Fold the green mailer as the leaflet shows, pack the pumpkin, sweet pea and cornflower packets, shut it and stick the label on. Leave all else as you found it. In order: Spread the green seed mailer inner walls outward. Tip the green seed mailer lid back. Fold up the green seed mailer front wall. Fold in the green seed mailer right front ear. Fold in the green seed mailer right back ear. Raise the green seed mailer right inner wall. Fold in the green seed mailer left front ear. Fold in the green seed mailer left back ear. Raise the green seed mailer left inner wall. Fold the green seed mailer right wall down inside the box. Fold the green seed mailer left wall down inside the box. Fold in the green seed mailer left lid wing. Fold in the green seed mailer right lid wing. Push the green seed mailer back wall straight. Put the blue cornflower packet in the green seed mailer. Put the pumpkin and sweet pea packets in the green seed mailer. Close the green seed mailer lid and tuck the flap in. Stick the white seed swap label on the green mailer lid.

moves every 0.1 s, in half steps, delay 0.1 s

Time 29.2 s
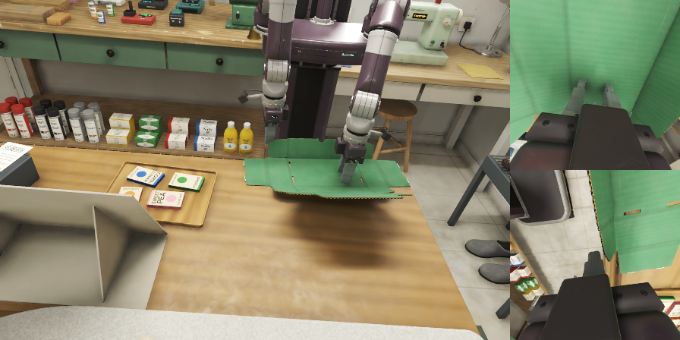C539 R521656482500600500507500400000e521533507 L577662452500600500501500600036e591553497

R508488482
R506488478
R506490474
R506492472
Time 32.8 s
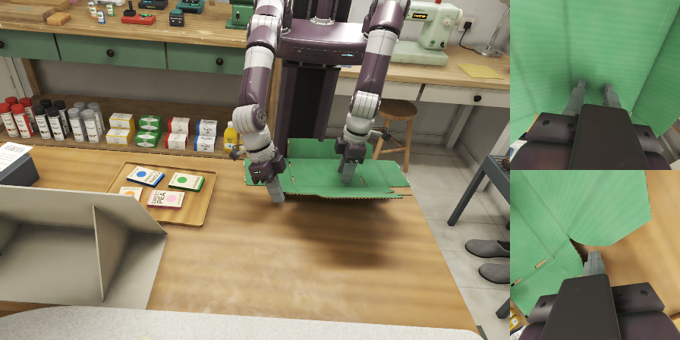C539 R527660421539591483462498407000e511575492 L577662452500600500501500600036e591553497

R502486518504492504500
R500478518500486506500
R502474520498480512500
R506472522496474516500
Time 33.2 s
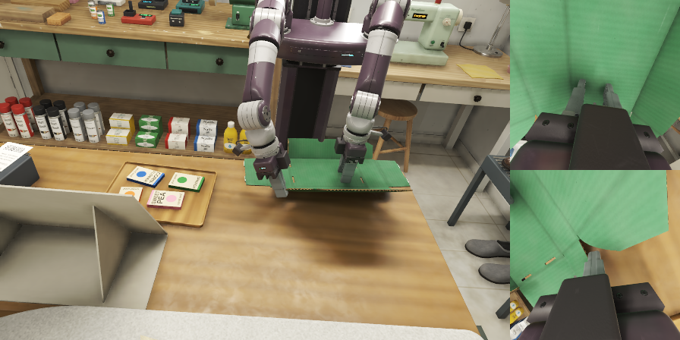C539 R528657425537592487468499405000e512569492 L577662452500600500501500600036e591553497

R514476522492472518500
R522480526492470520500
R527484538494470522500
R537488549496470522500
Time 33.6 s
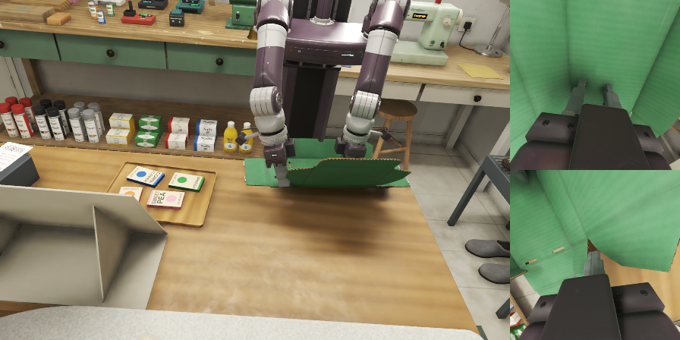C539 R529652429527595488488491401000e517557493 L577662452500600500501500600036e591553497

R549494541498478522500
R556496525500488522500
R560506509498496518500
R558518497496500514500
